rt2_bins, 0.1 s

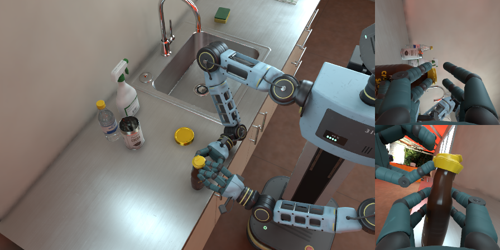R 346 -396 95, 99 -15 7, -16 -96 21, 24, tips 19 -16 129, 19 24 132, -19 22 131, -19 -22 131. L 373 -365 172, -5 -98 19, 1 19 98, 20, tips 19 18 131, 19 -18 131, -19 -18 131, -19 18 131. Camera 824 -126 1138, -49 -32 -81, -49 87 -4

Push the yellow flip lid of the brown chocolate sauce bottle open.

0 128 128 128 128 128 128 235 128 128 128 128 128 128 128 128 128 128 128 128 128 128 129 128 128 128 209 128 128 128 128 128 128 128 128 128 128 128 128
